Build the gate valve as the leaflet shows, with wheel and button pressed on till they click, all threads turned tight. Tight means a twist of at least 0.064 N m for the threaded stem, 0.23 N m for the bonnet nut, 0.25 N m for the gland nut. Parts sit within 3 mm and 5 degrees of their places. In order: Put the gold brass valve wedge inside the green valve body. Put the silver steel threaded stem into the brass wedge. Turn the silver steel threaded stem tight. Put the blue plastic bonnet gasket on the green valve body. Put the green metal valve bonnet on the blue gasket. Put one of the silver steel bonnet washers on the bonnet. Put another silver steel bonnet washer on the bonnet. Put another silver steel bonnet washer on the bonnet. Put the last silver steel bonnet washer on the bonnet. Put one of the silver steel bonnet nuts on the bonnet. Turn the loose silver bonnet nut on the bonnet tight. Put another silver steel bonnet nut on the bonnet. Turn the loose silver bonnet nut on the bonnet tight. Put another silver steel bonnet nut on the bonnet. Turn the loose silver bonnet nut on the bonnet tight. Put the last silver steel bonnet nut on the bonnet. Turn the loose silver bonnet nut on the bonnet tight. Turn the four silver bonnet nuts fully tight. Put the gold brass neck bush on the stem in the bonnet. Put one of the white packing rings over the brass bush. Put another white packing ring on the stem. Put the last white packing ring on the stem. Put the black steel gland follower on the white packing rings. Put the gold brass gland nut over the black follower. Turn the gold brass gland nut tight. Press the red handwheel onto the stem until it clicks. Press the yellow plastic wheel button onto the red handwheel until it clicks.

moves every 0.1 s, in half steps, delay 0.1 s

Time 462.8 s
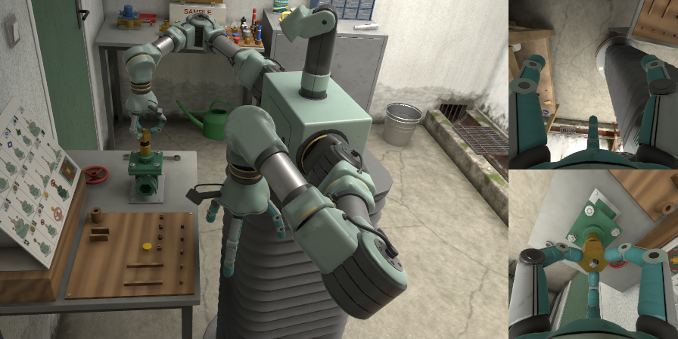C535 R430686558500600500403500476034t500475632i522513633m479513633e469619617 L508648407500600500427500568142t500582647i571459647m429459647e549611355

hold
R503502501
hold
R503500501
R503498501
hold
R503496501
R502494499
R503494498
R503498498
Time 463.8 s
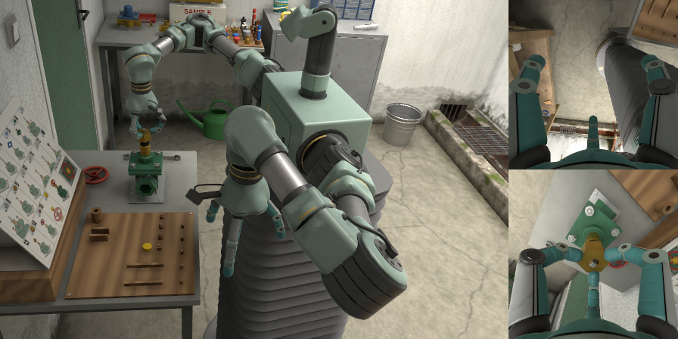C535 R430686558501600500403501476034t500475632i522513633m479513633e469619617 L507648407500600500427500568142t500582647i571459647m429459647e549611355

R503500498
R502502499
R503502501
R503502501
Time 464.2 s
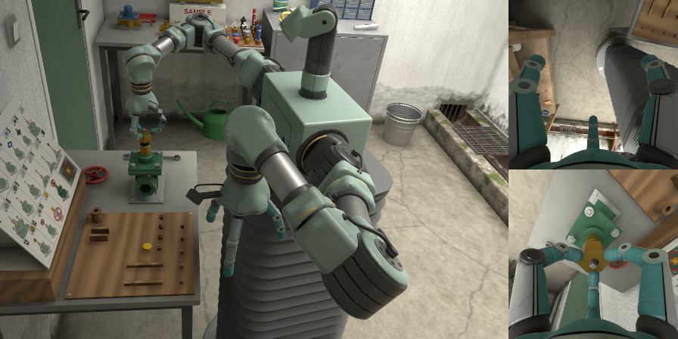C535 R430687558500600500403500476034t500475632i522513633m479513633e468619617 L507648407500600500427500568142t500582647i571459647m429459647e549611355

R503502501
R503502501
hold
R502502499
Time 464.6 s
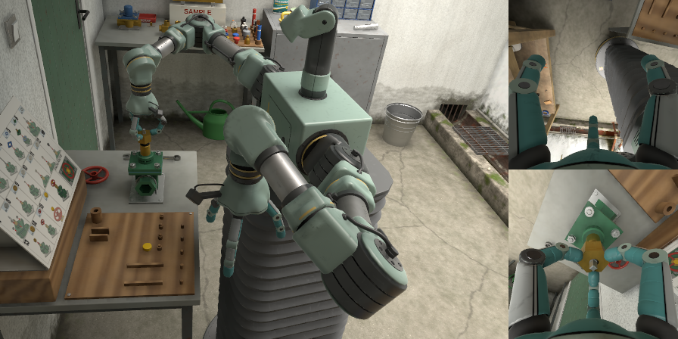C535 R430688558500600500403500476034t500475632i522513633m479513633e469620617 L507648407500600500427500568142t500582647i571459647m429459647e549611355

hold
R502502499
R503500501t500509496i479491486m521493487
R503502501
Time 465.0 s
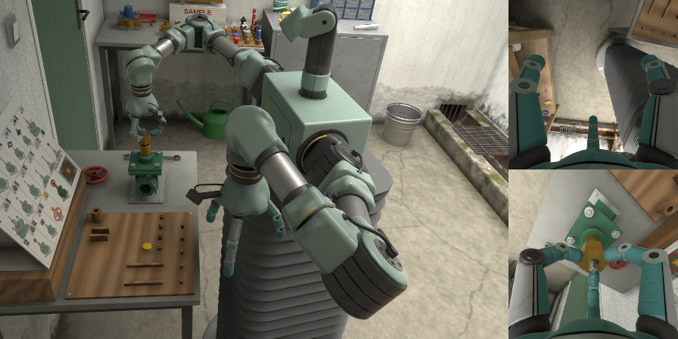C535 R430689558500600500403500476034t500475632i522513633m479513633e468620617 L507648407500600500427500568142t500582647i571459647m429459647e549611355

R503502501
R502502499i478491485
R502502499
hold
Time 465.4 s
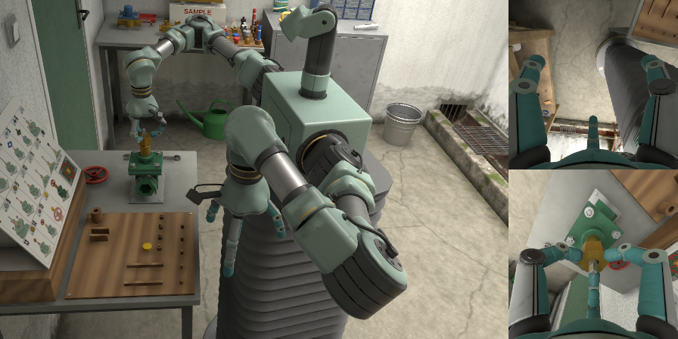C535 R430690558500600500403500476034t500475632i522513633m479514633e468620617 L507648407500600500427500568142t500582647i571459647m429459647e549611355

R503502501
hold
R503502501
R502502499
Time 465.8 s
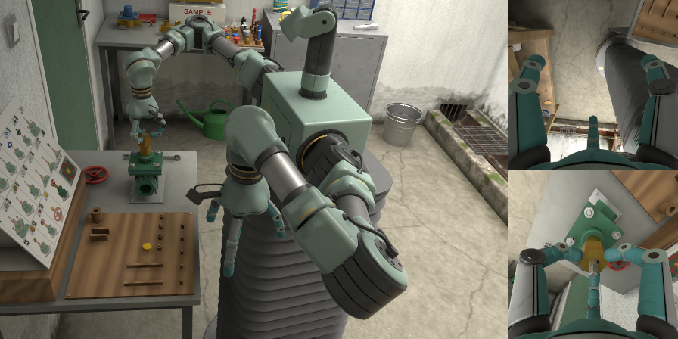C535 R430691558500600500403500476034t500475632i522513633m479514633e468621617 L507648407500600500427500568142t500582647i571459647m429459647e549611355

R502502499
R502502499
R503500501
R503500501
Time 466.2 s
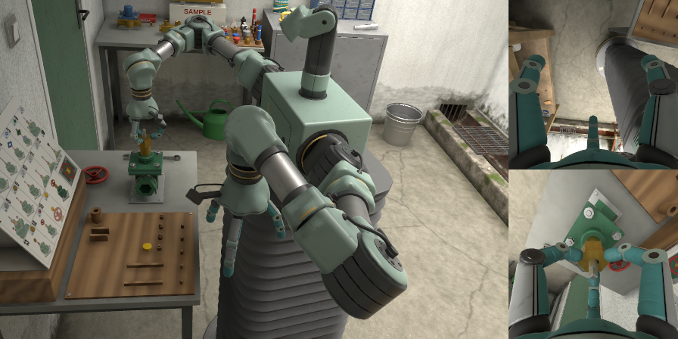C535 R430691558500600500403500476034t500475632i522513633m479514633e468621617 L507648407500600500427500568142t500582647i571459647m429459647e549611355

R504502500
hold
R502502499501500502500
R502500499
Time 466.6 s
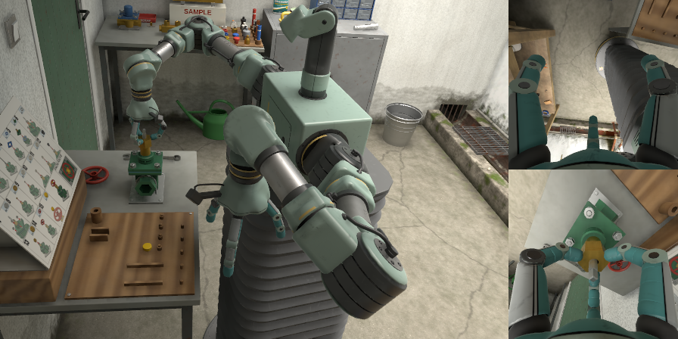C535 R430692558500600500403500476034t500475632i522513633m479514633e468621617 L507648407500600500427500568142t500582647i571459647m429459647e549611355

R502500499
R503500501
R503502501
R503502501
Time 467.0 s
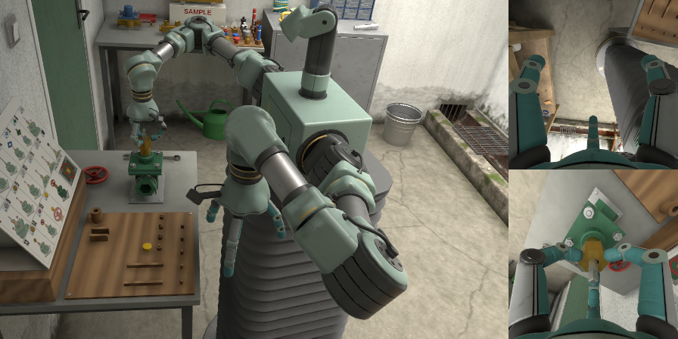C535 R430693558500600501403500476034t500475632i522513633m479514633e468621617 L507648407500600500427500568142t500582647i571459647m429459647e549611355

R502502499
R502502499
R502502499501500502500
R503504501
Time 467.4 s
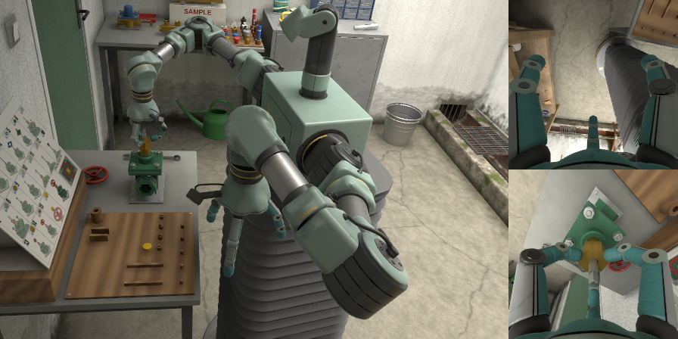C535 R430693558499600500403499476034t500475633i522513633m479514633e468622617 L508648407500600500427500568142t500582647i571459647m429459647e549611355

R503502501499500503500
R503502501500500504500t500509495i478493486m520492487
R503500501
R503500501502500503500
